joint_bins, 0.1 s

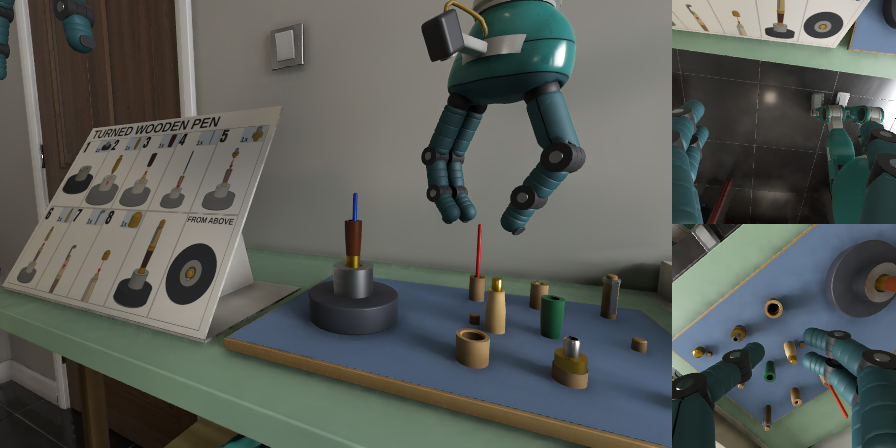R joints 148 44 -104 98 120 -68 20, 475 19 921, 3 8 -100, 58 81 8, 32, tips 0 -25 145, 12 24 147, -12 24 146. L joints 136 113 -71 116 -60 114 -50, 351 390 1057, 0 0 -100, 0 -100 0, 126, tips 0 75 145, 12 -74 147, -12 -74 147. Torso joints 357. Head 22 7. Camera 177 34 940, 92 37 -12, 37 -93 0

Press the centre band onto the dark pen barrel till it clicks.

127 136 122 140 121 134 131 65 128 128 128 128 128 128 128 128 128 128 128 128 128 128 128 128 255 128 128 128 128 128 128 128 128 128 128 128 128
